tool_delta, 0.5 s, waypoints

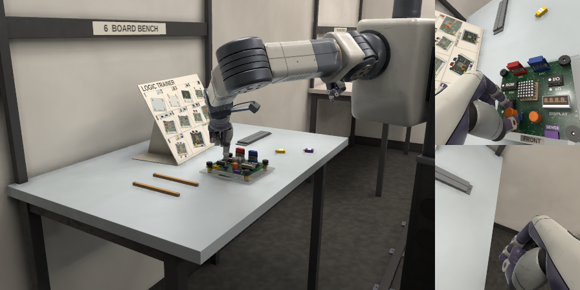R 479 269 1667, 0 100 0, -64 0 77, 0, tips 21 44 80, 17 48 125, 6 44 74, -10 40 66, -23 39 60. L 25 370 1211, 0 100 0, -8 0 -100, 3, tips 16 -35 124, 16 -60 125, 7 -45 63, -10 -43 56, -22 -42 51. Base. Camera 433, 0 27 96, 100 0 0

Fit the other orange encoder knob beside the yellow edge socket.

R500500500t500500500i499500500m500500500r500500501l500500500 L500499503500500500497t501489497i502510497r500501500l500500500 B500500500
